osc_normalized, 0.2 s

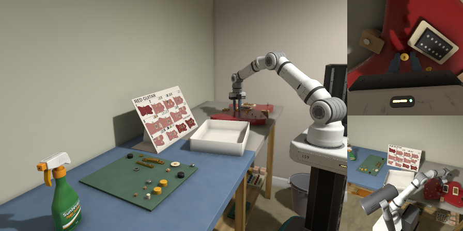R -214 -629 62, 0 0 -100, -77 63 0, 25. Base. Camera 1305 257 501, -67 -69 -26, -70 71 -5

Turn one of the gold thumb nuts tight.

[0.001, 0.000, -0.002, 0.001, 0.000, 0.060, 0.73, 0.000, 0.000, 0.000]
